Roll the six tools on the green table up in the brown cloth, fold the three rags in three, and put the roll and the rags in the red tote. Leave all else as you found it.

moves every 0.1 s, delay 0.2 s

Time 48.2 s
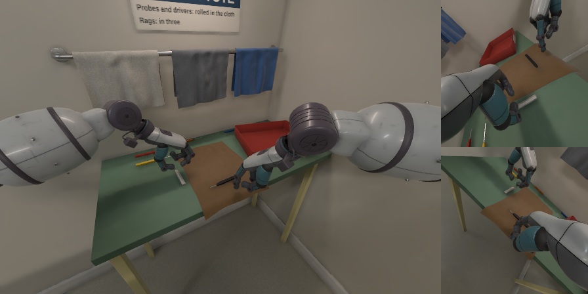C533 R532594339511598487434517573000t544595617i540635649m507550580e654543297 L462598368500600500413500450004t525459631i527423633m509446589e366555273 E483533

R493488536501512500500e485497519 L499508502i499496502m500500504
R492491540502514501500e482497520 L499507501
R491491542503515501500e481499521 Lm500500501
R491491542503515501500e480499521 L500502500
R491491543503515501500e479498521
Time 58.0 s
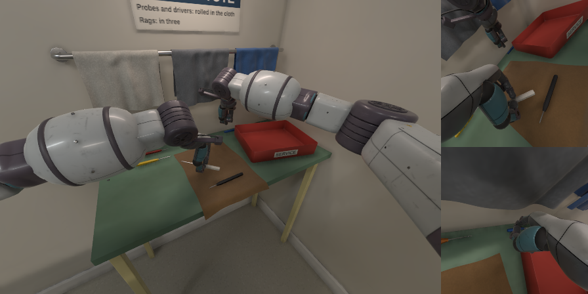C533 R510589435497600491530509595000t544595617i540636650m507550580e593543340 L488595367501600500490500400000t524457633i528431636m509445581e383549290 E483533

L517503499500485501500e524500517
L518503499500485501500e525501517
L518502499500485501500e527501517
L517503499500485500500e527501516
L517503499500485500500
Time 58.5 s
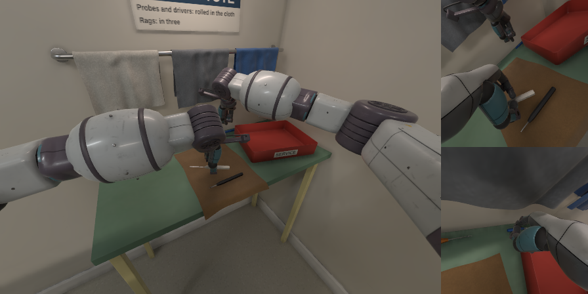C533 R510589435497600491530509595000t544595617i540636650m507550580e593543340 L497597366501600500518500402000t524457633i528431636m509445581e395550298 E483533

L516502499500486501500
L514502499500488501500
L511502499500491501500
L507501499500494500500
L503500500500497500500
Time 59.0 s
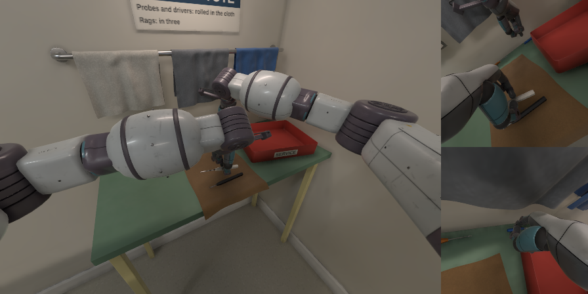C533 R510589435497600491530509595000t544595617i540636650m507550580e593543340 L504598366500600500541500409000t524457633i528431636m509445581e407551304 E483533

hold
hold
hold
L500501500
L500502499500499500500
L500504499500498500500
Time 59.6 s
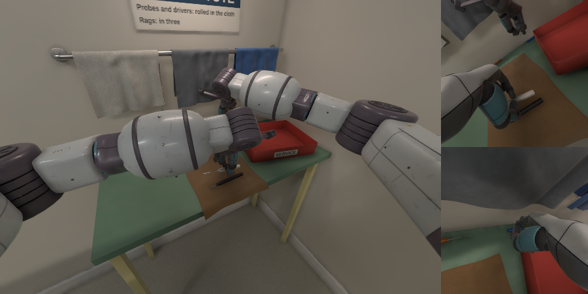C533 R510589435497600491530509595000t544595617i540636650m507550580e593543340 L506598366500600500545500411000t524457633i528431636m509445581e409552305 E483533

L501505498500497500500
L500506498500497500500e502496501
L500507497500496500500e502491502
L500507498500496500500e502490502
L500507497500497500500e503492502
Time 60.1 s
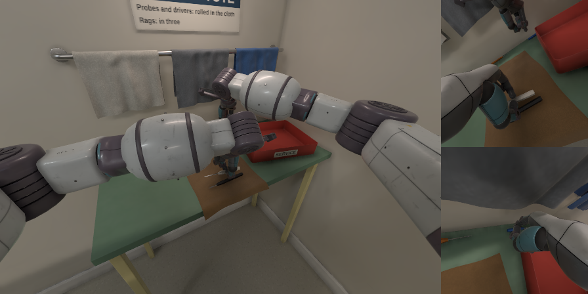C533 R510589435497600491530509595000t544595617i540636650m507550580e593543340 L506601365500600500550500413000t524457633i528431636m509445581e410551305 E483533

L499505498500498500500e502495501
L500504499500498500500
L500502500
hold
hold
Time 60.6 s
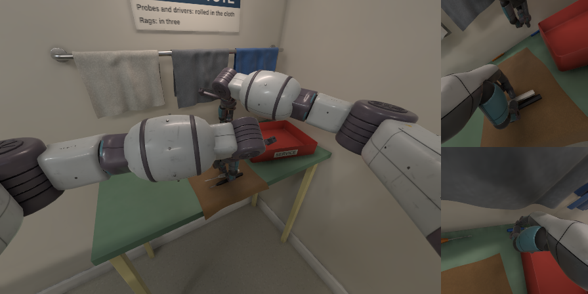C533 R510589435497600491530509595000t544595617i540636650m507550580e593543340 L506604364500600500553500415000t524457633i528431636m509445581e410549306 E483533

Lt500498499i500502499
Lt500501500i500501500
Li500499500
Lt500501500
Lt500501500i500498500
Lt500502500i500498500
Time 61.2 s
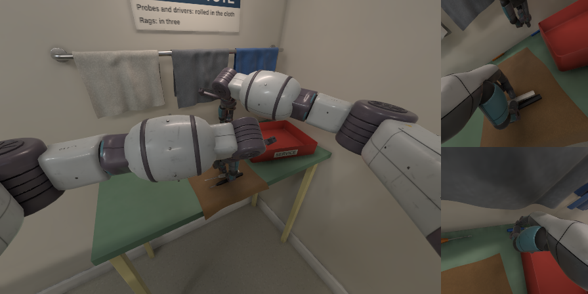C533 R510589435497600491530509595000t544595617i540636650m507550580e593543340 L506604364500600500553500415000t524458633i527430636m509445581e411549306 E483533

Lt500505500i499495500m500500501
Lt500506500i499492500m500501506
Lt500504500m500501508
Lt500501500m500500507
Lm500500505
